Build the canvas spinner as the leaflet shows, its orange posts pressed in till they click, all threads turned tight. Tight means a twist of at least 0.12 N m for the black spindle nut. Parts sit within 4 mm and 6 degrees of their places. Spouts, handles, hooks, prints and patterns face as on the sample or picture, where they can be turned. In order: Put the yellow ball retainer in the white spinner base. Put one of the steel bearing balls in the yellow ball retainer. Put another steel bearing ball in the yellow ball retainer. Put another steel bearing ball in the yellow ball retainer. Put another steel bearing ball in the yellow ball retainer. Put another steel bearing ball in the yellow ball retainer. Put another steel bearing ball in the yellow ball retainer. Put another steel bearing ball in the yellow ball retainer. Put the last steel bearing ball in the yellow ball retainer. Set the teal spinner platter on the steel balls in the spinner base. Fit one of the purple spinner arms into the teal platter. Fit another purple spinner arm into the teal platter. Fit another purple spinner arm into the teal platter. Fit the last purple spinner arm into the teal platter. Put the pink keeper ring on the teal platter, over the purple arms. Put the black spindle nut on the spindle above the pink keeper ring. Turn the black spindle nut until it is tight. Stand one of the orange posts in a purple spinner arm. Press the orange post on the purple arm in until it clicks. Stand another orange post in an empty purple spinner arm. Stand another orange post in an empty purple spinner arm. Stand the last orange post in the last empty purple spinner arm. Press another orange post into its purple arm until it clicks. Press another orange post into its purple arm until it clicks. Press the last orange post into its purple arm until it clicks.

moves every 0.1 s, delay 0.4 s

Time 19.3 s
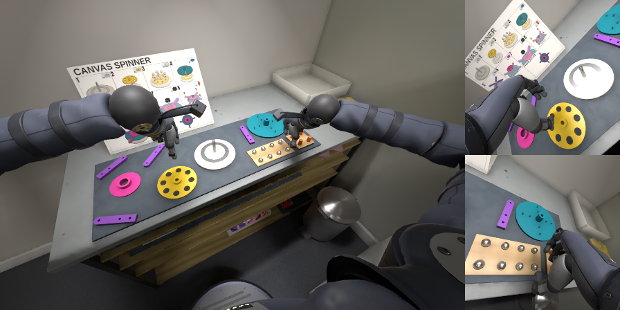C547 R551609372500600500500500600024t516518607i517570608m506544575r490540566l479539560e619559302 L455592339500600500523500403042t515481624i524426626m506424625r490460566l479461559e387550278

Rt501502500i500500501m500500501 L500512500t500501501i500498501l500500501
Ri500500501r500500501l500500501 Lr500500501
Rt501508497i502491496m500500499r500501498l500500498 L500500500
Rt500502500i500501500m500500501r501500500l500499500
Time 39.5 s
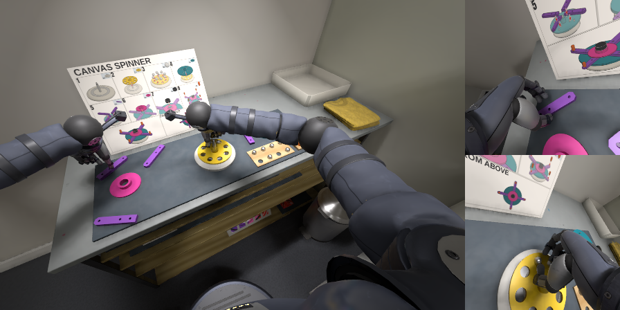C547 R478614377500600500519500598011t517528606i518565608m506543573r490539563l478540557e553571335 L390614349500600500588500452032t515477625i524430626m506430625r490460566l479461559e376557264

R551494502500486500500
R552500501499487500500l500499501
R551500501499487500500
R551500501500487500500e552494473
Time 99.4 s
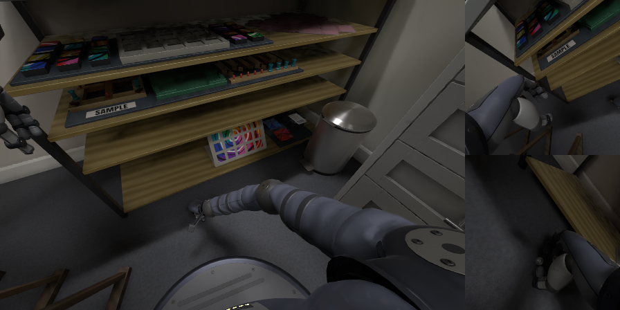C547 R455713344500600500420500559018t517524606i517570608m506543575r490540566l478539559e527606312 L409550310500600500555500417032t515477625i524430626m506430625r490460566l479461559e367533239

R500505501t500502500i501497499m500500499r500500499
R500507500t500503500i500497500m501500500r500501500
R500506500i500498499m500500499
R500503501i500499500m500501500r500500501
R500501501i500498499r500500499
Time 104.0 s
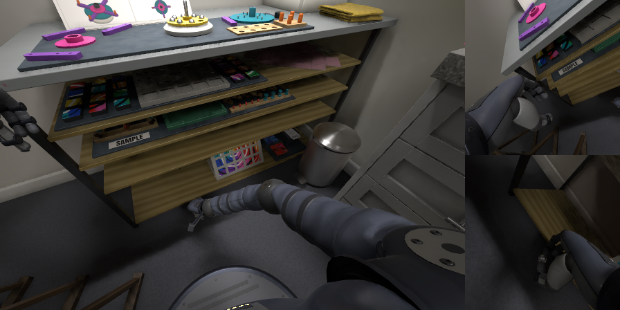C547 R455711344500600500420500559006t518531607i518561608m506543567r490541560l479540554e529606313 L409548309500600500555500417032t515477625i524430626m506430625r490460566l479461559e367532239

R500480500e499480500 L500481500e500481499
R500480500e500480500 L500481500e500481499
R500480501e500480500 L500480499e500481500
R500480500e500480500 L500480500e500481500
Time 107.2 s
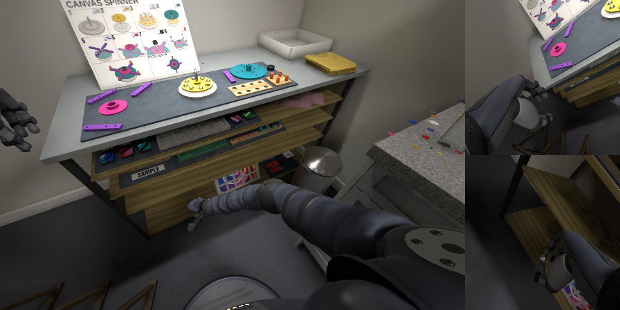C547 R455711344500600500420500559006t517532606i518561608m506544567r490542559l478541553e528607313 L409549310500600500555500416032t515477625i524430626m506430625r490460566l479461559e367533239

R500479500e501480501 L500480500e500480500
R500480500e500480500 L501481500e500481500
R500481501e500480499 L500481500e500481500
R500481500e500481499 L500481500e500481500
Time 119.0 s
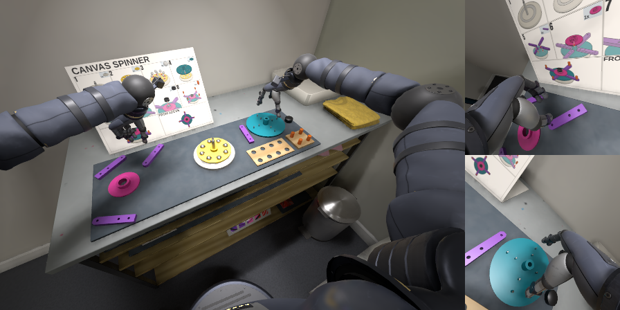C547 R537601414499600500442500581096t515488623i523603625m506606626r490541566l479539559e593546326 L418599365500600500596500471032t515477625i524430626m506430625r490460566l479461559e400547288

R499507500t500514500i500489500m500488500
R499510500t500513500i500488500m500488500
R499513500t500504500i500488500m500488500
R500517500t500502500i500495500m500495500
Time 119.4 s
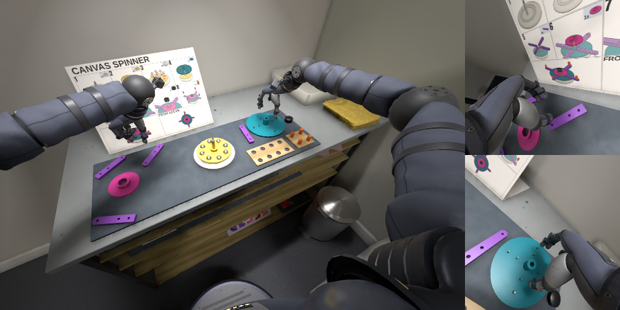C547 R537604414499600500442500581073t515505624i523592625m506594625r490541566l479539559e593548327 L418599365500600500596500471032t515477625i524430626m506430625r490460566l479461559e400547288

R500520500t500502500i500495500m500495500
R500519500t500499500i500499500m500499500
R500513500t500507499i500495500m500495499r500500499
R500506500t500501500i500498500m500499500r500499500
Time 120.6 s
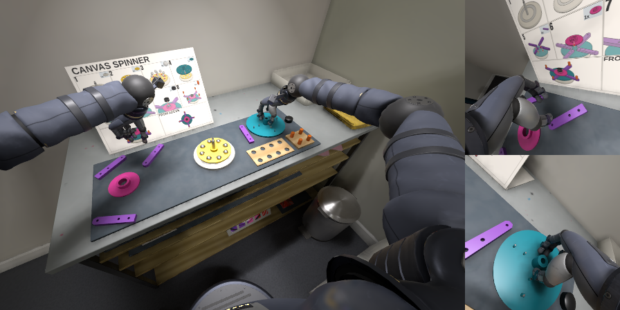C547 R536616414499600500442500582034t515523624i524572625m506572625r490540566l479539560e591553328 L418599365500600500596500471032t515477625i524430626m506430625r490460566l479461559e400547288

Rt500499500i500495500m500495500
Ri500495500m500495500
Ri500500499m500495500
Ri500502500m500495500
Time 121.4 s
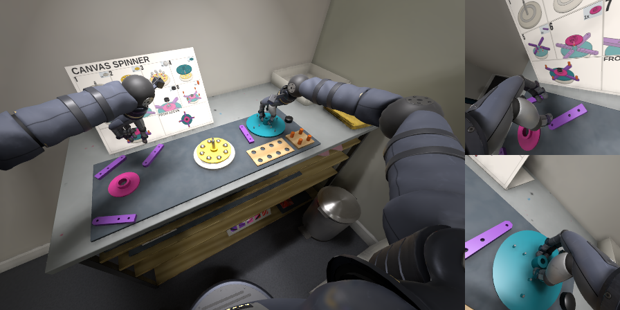C547 R536616414499600500442500582022t515525624i524562625m506560626r490540567l478539560e591553327 L418599365500600500596500471032t515477625i524430626m506430625r490460566l479461559e400547288

R500484500500501499500t503524492i498488496m499489495r500500497l501501497
R500471500e501485499
R499461499t503525491i498487495r500500497l500500498e503481497
R494455495500501500500t503528489i498485494m499487494r500500497l500500498e503480497
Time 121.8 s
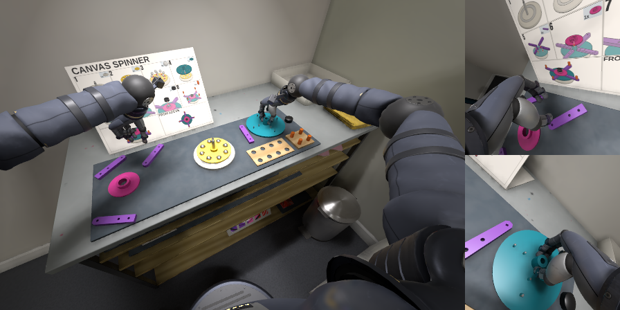C547 R537616414499600500442500581017t515528624i524561625m507560625r490540564l479539557e592553327 L418599365500600500596500471032t515477625i524430626m506430625r490460566l479461559e400547288

R487456489t504531487i497483493m499486492l500500498e503480496
R476468480500501500500t504533486i497482492m499485492r500501497l500501498
R467483471i496482493l500501498
R461493467500501500500
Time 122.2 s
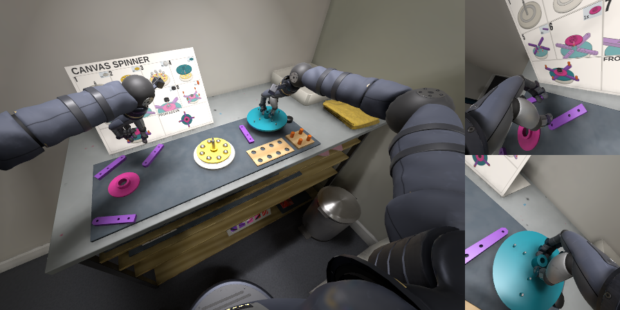C547 R537605414500600500443500582017t515529624i524561625m506560625r490540561l479540555e592548327 L418599365500600500596500471032t515477625i524430626m506430625r490460566l479461559e400547288

R460498467
R460500466500501500500t504532487r500501499l500501499e493491503
R460499466e490490504
R460499466499501501500e486491506
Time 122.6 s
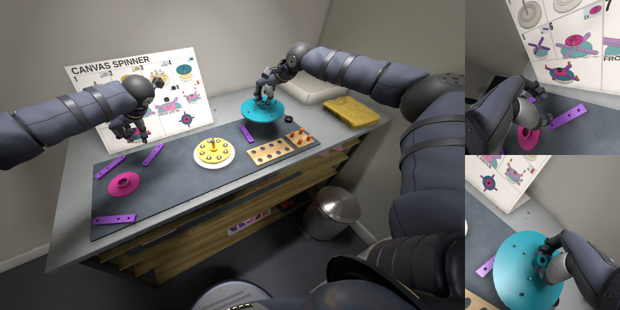C547 R525591404500600500444500583016t515529624i523561625m505559625r490541557l478541552e594540325 L418599365500600500596500471032t515477625i524430626m506430625r490460566l479461559e400546288

R460500466t503532487i498481492m500486493r499501499
R460499467500501500500
R461500467500501500500
R463499468
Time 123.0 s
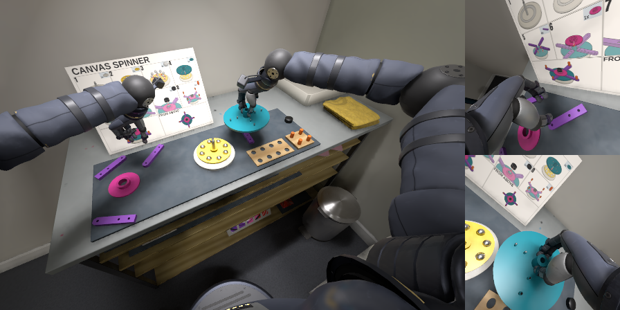C547 R508591389500600501445500584016t515529624i522561626m505559625r490542556l478542551e589537327 L418600365500600500596500471032t515477625i524430626m506430625r490460566l479461559e400547288

R467500471500501500500e477492507
R476503480
R486506489
R495505495
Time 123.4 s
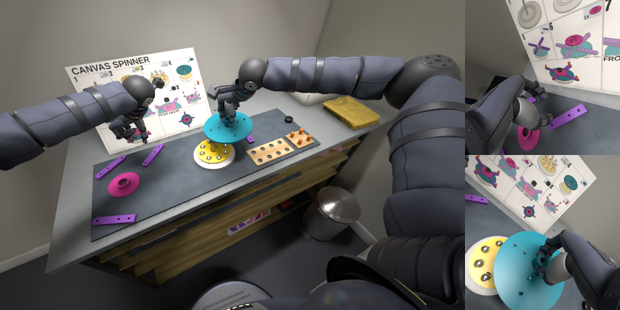C547 R491591375500600500447500585016t515529624i522561625m505559625r490542556l478542551e580535331 L418600365500600500596500471032t515477625i524430626m506430625r490460566l479461559e400547288

hold
hold
hold
R500500500
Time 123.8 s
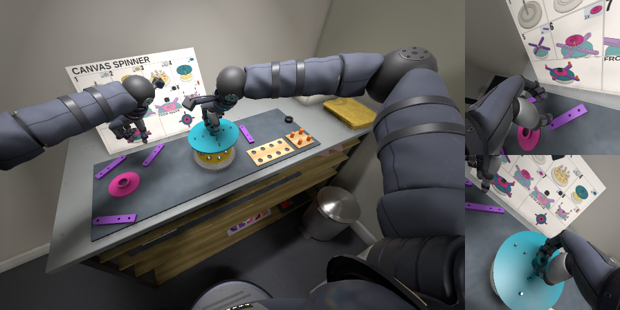C547 R482593367500600500447500585016t515529624i522561625m505559625r490542556l478542551e575534333 L418600365500600500596500471032t515477625i524430626m506430625r490460566l479461559e400547288

R500502500499502503500t502531487r500501500
R501503499498504506500
R501504499499503505500
R501505500
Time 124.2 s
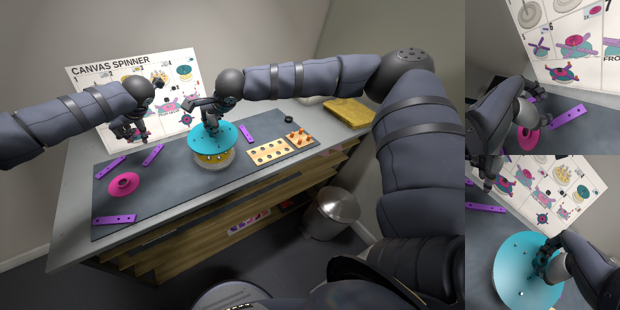C547 R482593367500600500447500585016t515529624i522561625m505559625r490542556l478542551e574534333 L418599365500600500596500471032t515477625i524430626m506430625r490460566l479461559e400547288

R500505500500500501500
R499505500
R500504499
R500504499
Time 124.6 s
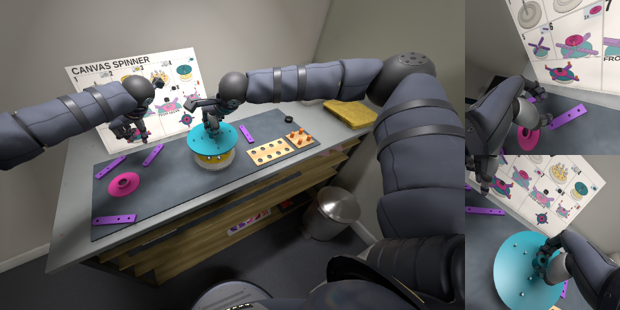C547 R482594367494600499451498587016t514529624i522561625m505559625r490543556l478542551e576536332 L418599365500600500596500471032t515477625i524430626m506430625r490460566l479461559e400547288

R500504500
R500505500
R500505500
R500504499
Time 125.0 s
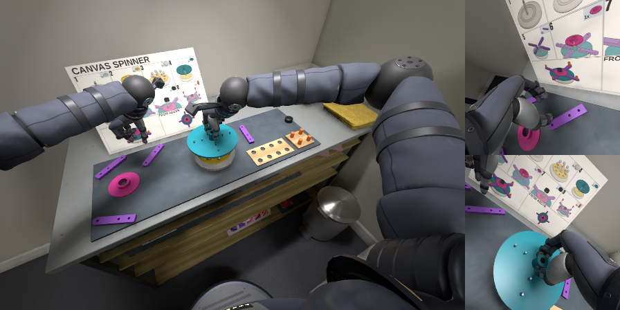C547 R482597367493600499451498587016t514529624i522561625m505559625r490543556l478542551e577537333 L418600365500600500596500471032t515477625i524430626m506430625r490460566l479461559e400547288

R500502499
hold
hold
R500499500
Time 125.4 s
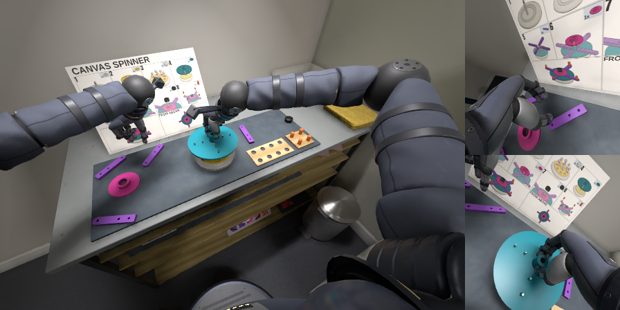C547 R482599367493600499451498587016t514529624i522561625m505559625r490543556l478542551e576538333 L418599365500600500596500471032t515477625i524430626m506430625r490460566l479461559e400547288

R500500500
R500505500
R500511500i498480491
R500513500e498502501
R500512500e497502501
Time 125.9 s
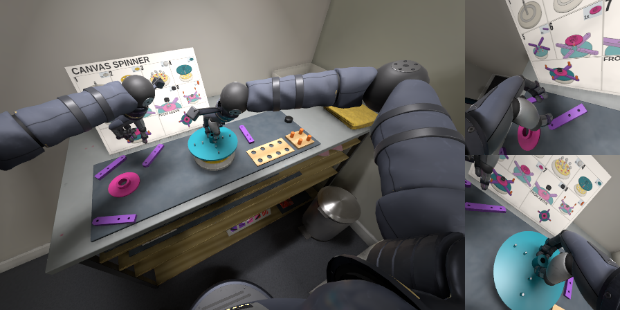C547 R482600367493600499451498587016t514529624i522561625m505559625r490543556l478542551e577539333 L418599365500600500596500471032t515477625i524430626m506430625r490460566l479461559e400547288

R500509500
R500507499t503524492i497486495m501490496
Rt501509498i499495499m500496499
R500501500t500499500i500501500m500501500
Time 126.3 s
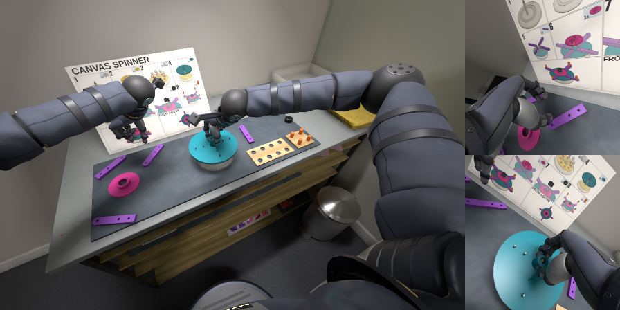C547 R482604367493600499451498587016t513529624i524560625m505559625r490543556l478542551e576540333 L418600365500600500596500471032t515477625i524430626m506430625r490460566l479461559e400547288

Rt500498500i501502500m499502500
Rt500497499i500503499m499503499
Rt501497500i500504500m499504500
Rt502494500i500508500m501509500r500498503l500498504
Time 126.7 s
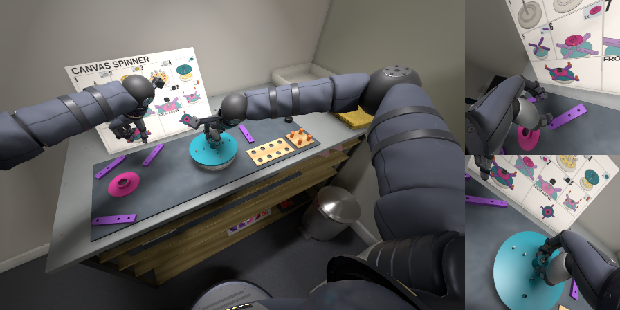C547 R481606367493600499451498587018t512528624i524561625m505560625r490543556l478542551e576541334 L418599365500600500596500471032t515477625i524430626m506430625r490460566l479461559e400546288

Rt502496501r500497504l500499503
Ri500505500r500499504l501498506
Rt501500500m501502500r500499503
R500498500t501501500l500500503 L501501500
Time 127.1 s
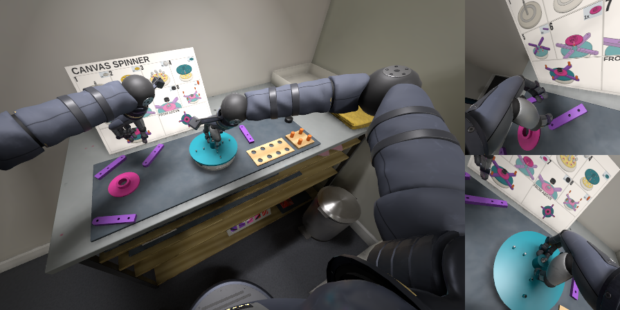C547 R482606367493600499451498587027t513524624i524566625m504566625r490543556l478542551e576541334 L418599365500600500596500471032t515477625i524430626m506430625r490460566l479461559e400546288

R500492500r500500502l500500502 L503506501
R500484500r500500502l500500502 L506513503
R500479499r500500502 L511521504
R500477500500498499500r500500502 L514526505
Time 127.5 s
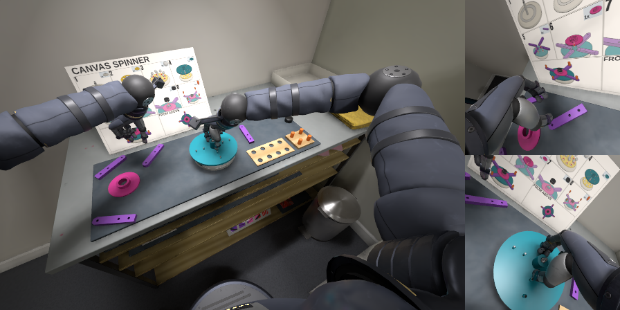C547 R482606367493600499451498587034t515522624i524571625m506571625r490540561l478540557e576541334 L418599365500600500596500471032t515477625i524430626m506430625r490460566l479461559e400547288

R501480501501492497500r500500502l501500501 L512523505500499500500
R503484503501486495500r500500503 L508516503
R507489507501482496500t500505500i500498500m500498500r500500501 L504508501
R511493509501481497500t500501500i500499500m500499500r500500501e513497495
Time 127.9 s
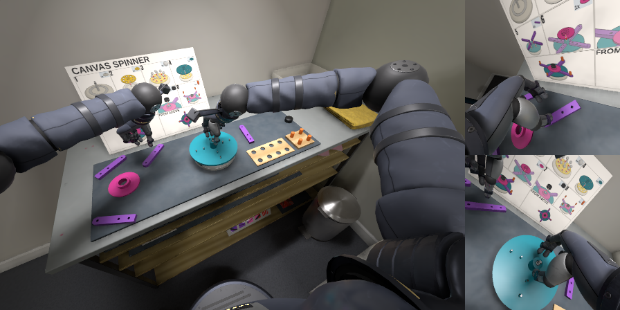C547 R482598367494600499450498586034t515522624i524571625m506571625r490540564l478540559e577538333 L422608366500600500596500471032t515477625i524430626m506430625r490460566l479461559e404551291

R515497512501481499500t500506499i500497500m500497499
R517499513500481500500t500499500i500500501m501500500
R518501514500481500500i500501500
R517501514500481500500i500501500m500501501
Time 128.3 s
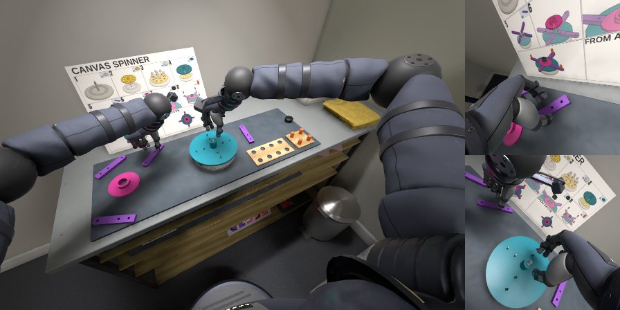C547 R484593369499600500433500574031t515524624i524570625m506570625r490540566l479540559e579536332 L425612367500600500596500472032t515477625i524430626m506430625r490460566l479461559e406554292

R516500514500481500500
R517500514500481500500
R517500513500480500500 L500500500
R517500513500480500500
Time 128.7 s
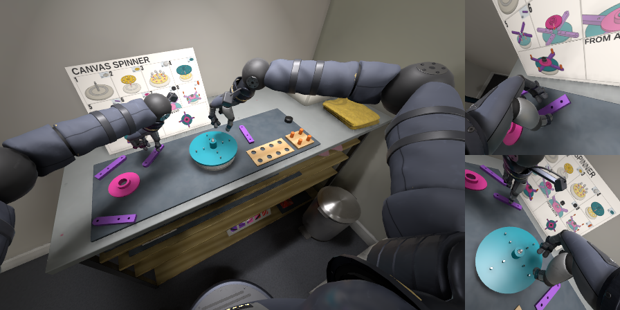C547 R491593375500600500415500552030t515525624i524570626m507570625r490540566l479540559e584538330 L425613367500600500596500472032t515477625i524430626m506430625r490460566l479461559e406554292

R517500513501481499500
R516500514501481499500
R516500514500481500500
R517501514500481500500
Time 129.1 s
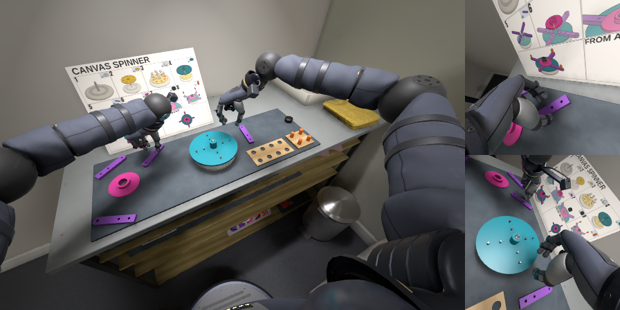C547 R499593381499600499403500522031t515524624i524570625m506570626r490540566l479540559e586545330 L425613367500600500596500472032t515477625i524430626m506430625r490460566l479461559e406554292

R517503513500481499500e482502507
R516506513500481499500e478502508
R515513513500482500500e476507508
R514522512500484500500e476509507
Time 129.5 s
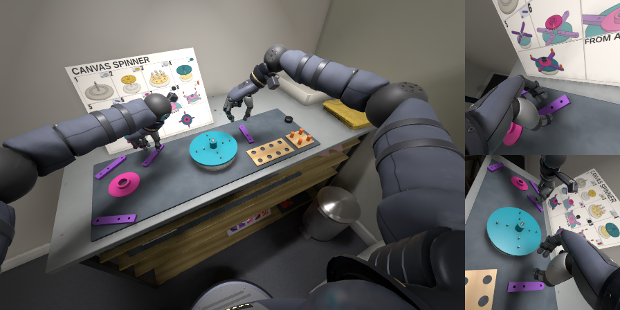C547 R506593387499600500400499498031t515524624i524570625m506570626r490540566l479540559e583548332 L425613367500600500596500472032t515477625i524430626m506430625r490460566l479461559e406554292

R510531508501489500500
R505535504501494499500
R502530501
R500521500
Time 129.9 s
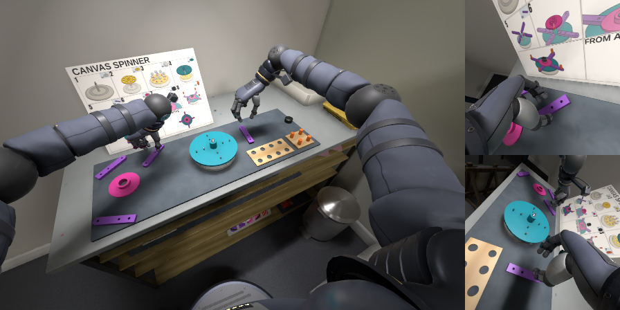C547 R513598392499600499404499471031t515524624i524570625m506570626r490540566l479540559e574550335 L425613367500600500596500472032t515477625i524430626m506430625r490460566l479461559e406554292

R500511500
hold
R500500500
hold
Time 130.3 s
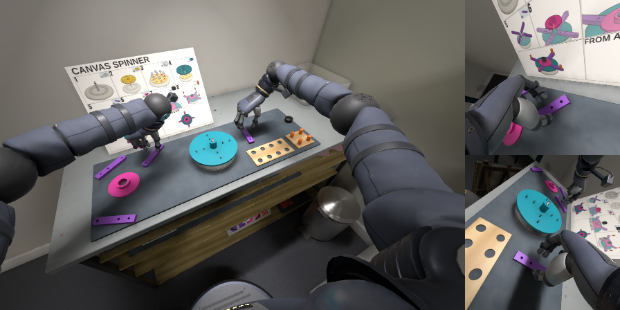C547 R515611394500600500407500463031t515524624i524570625m506570626r490540566l479540559e568556336 L425613367500600500596500472032t515477625i524430626m506430625r490460566l479461559e406554292

L500501500
L500508500
L500515500
L499516500
L499513500
L500508500e500500499
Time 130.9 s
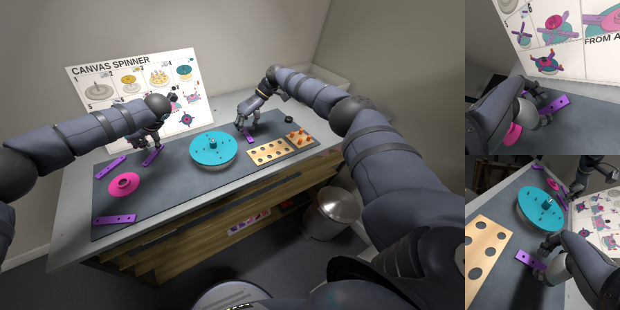C547 R515612394500600500407500463031t515524624i524570625m506570626r490540566l479540559e568558336 L425613367500600500596500472032t515477625i524430626m506430625r490460566l479461559e406554292

hold
Lt500499499i500500499
Lt500494499i500507499m500504500
Lt500493500m500505500
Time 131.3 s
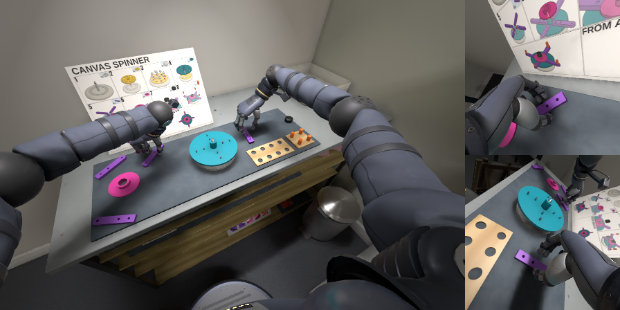C547 R515612394500600500407500463031t515524624i524570625m506570626r490540566l479540559e568558336 L424619367500600500596500472032t515477625i524430626m506430625r490460566l479461559e406558292

Lt500495500i500505500m500505500
Lt500496500i500504500m500506500
Lt500495500i500504500m500505500
Lt500500499i500503500m500503500
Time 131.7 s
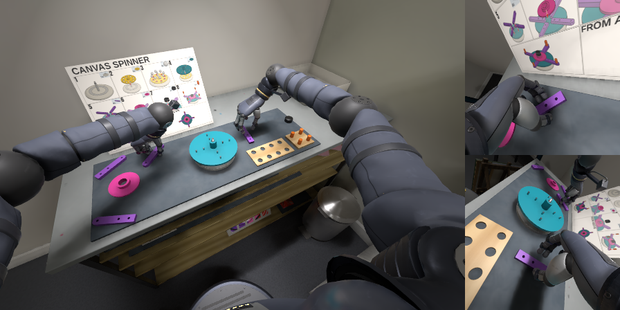C547 R515612394500600500407500463031t515524624i524570625m506570626r490540566l479540559e568558336 L424619367500600500596500472030t515476624i524431625m506431625r490460566l479461559e407557292

Lt501494498i499501499m500502498r500500499
Lt501489496i499504498m500504497r500500497l500500498
L500499500t502484495i499505498m500506497l501500497
L500493500500501500500t501485496r500500497
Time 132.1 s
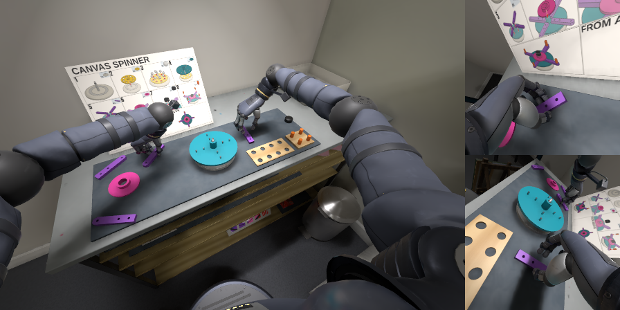C547 R515612394500600500407500463031t515524624i524570625m506570626r490540566l479540559e568558336 L424619367500600500596500472020t515471625i524437625m506436626r490460566l479461559e406557292

L500484500500503500500t501487497i499506499r500500497l501499497
L501475499500507500500r500500497
L504469499500512500500i499507498r500500497l500500498
L510470498500516500500r500500497l500500498
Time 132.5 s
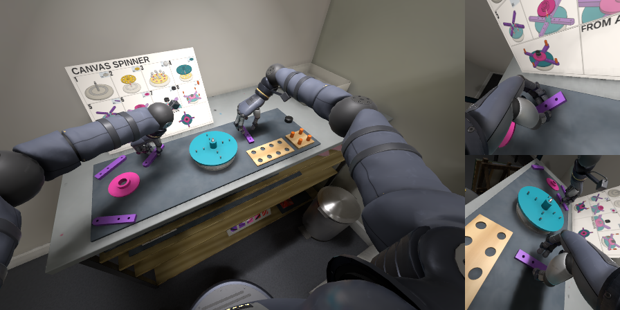C547 R515612394500600500407500463031t515524624i524570625m506570626r490540566l479540559e568558336 L424619367500600500596500472018t515470624i524437625m506437625r490460564l479461558e407557292

L517476496500517500500
L526484494500517500500t501487496r500499498l500499498e496488497
L533491494500518500500e501490500
L538497492500518500500
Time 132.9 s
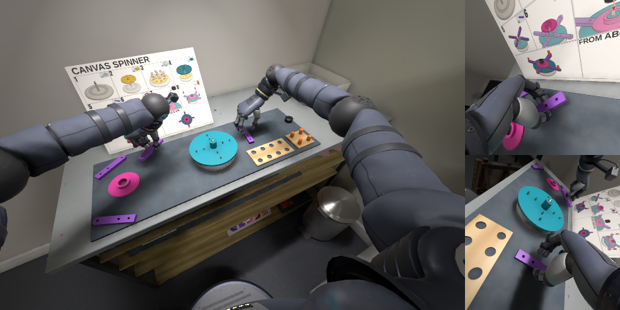C547 R515612394500600500407500463031t515524624i524570625m506570626r490540566l479540559e568558336 L426608367500600500591500459017t515469624i524437625m506437625r491460560l479460554e402550290

L541499491500517500500r499499498l500499499
L542500491500517500500
L542500492500517500500
L540500492500517500500
